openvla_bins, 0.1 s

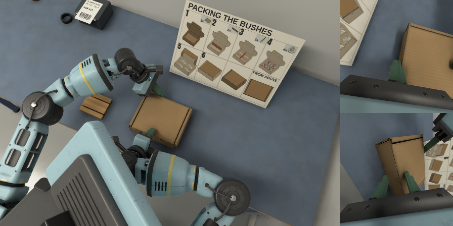R -71 87 958, 28 -37 88, 28 -85 -45, 44. L -31 -71 1016, 54 48 69, -38 87 -31, 0. Base. Camera 990, 0 -34 -94

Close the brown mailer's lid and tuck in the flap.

128 129 129 128 128 128 102 128 128 128 128 128 128 1 128 128 128
